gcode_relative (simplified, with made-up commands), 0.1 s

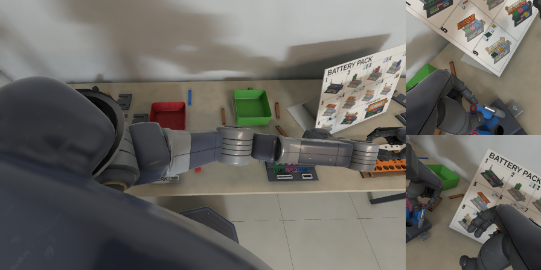R 615 -304 992, -8 33 -94, 55 80 23, 40, tips 15 19 125, 24 74 126, 6 74 125, -10 40 66, -21 39 60. L 546 -145 925, 1 1 -100, -89 -45 -1, 4, tips 16 -34 124, 15 -61 125, 7 -45 63, -10 -43 56, -22 -42 51. Base. Head 34 60. Camera 90 34 1527, 41 27 -87, 55 -83 0

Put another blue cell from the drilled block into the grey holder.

T1 G91 G1 X0.0 Y0.0 Z0.0 A0.0 B0.0 C0.0 S39.5
T2 G91 G1 X0.2 Y0.0 Z-2.1 A0.0 B0.0 C0.0 S0.0
T2 M100 (thumb) -1.7 1.4 0.6
T2 M100 (index) 0.0 2.0 -0.4
